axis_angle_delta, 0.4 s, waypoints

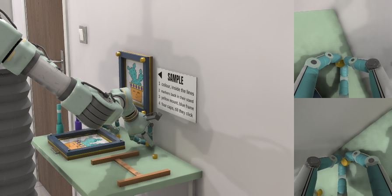R 638 -21 24, 58 22 -79, -73 -28 -62, 12, tips 0 -11 144, 14 5 145, -15 6 145. L 613 211 23, 72 13 -68, 67 12 73, 12, tips 0 11 143, 15 -6 145, -14 -5 145. Base. Camera -121 -1350 545, 48 85 -23, 87 -50 -1

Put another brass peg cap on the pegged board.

right position: -3.6 -1.2 4.7; gripper: 0.0; thumb: 0.0 0.1 0.0; index: -0.8 -0.1 -0.3; middle: 0.8 -0.2 -0.4
left position: -4.5 -0.7 4.3; rotation: -0.11 -0.01 0.99 0.5; gripper: 0.0; thumb: 0.0 0.0 0.0; index: -0.8 0.2 -0.3; middle: 0.8 0.1 -0.3
base: 0.0 0.0 0.0
